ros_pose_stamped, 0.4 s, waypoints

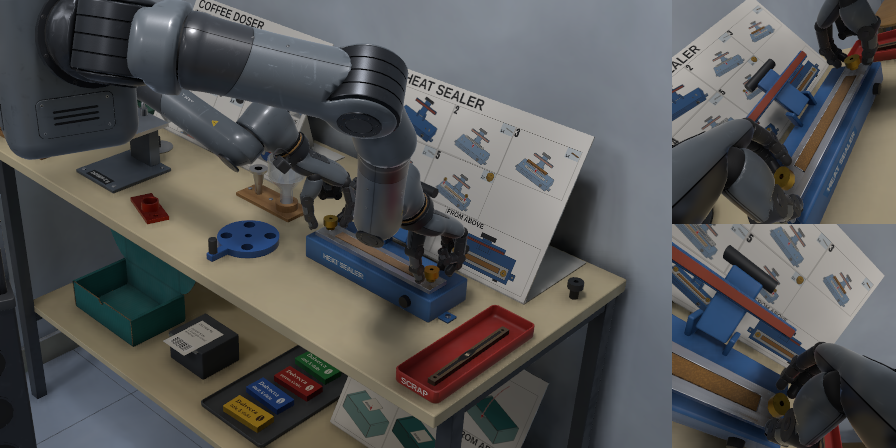R 594 -118 78, 1 -2 -100, 98 18 1, 36, tips 17 20 124, 26 73 125, 6 73 124, -13 40 67. L 502 97 78, 0 -2 -100, -99 13 0, 36, tips 17 -21 124, 26 -73 125, 6 -73 125, -13 -40 67. Base. Camera -170 -1378 1001, 37 79 -50, 91 -41 2
right_pose: {position: {x: 0.5939, y: -0.1183, z: 0.0783}, orientation: {x: 0.639, y: 0.769, z: -0.003, w: 0.010}}
right_gripper: {position: 0.0359}
right_thumb: {thumb_x: 0.0167, thumb_y: 0.0204, thumb_z: 0.1238}
right_index: {index_x: 0.0259, index_y: 0.0729, index_z: 0.1248}
right_middle: {middle_x: 0.0056, middle_y: 0.0727, middle_z: 0.1245}
right_ring: {ring_x: -0.0131, ring_y: 0.0404, ring_z: 0.0667}
left_pose: {position: {x: 0.5020, y: 0.0975, z: 0.0782}, orientation: {x: 0.660, y: -0.751, z: 0.007, w: 0.006}}
left_gripper: {position: 0.0363}
left_thumb: {thumb_x: 0.0169, thumb_y: -0.0205, thumb_z: 0.1237}
left_index: {index_x: 0.0259, index_y: -0.0733, index_z: 0.1249}
left_middle: {middle_x: 0.0056, middle_y: -0.0733, middle_z: 0.1246}
left_ring: {ring_x: -0.0131, ring_y: -0.0401, ring_z: 0.0667}
base: {forward: 0.0000, left: 0.0000, turn_left: 0.000}

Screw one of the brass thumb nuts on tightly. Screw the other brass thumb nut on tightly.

right_pose: {position: {x: 0.5928, y: -0.1172, z: 0.0768}, orientation: {x: 0.242, y: 0.970, z: -0.005, w: 0.005}}
right_gripper: {position: 0.0363}
right_thumb: {thumb_x: 0.0169, thumb_y: 0.0202, thumb_z: 0.1238}
right_index: {index_x: 0.0260, index_y: 0.0730, index_z: 0.1248}
right_middle: {middle_x: 0.0056, middle_y: 0.0720, middle_z: 0.1247}
left_pose: {position: {x: 0.5049, y: 0.0977, z: 0.0772}, orientation: {x: 0.921, y: -0.389, z: 0.005, w: 0.004}}
left_gripper: {position: 0.0366}
left_thumb: {thumb_x: 0.0172, thumb_y: -0.0205, thumb_z: 0.1237}
left_index: {index_x: 0.0263, index_y: -0.0733, index_z: 0.1249}
left_middle: {middle_x: 0.0056, middle_y: -0.0738, middle_z: 0.1245}
left_ring: {ring_x: -0.0131, ring_y: -0.0399, ring_z: 0.0663}
base: {forward: 0.0002, left: 0.0000, turn_left: 0.000}
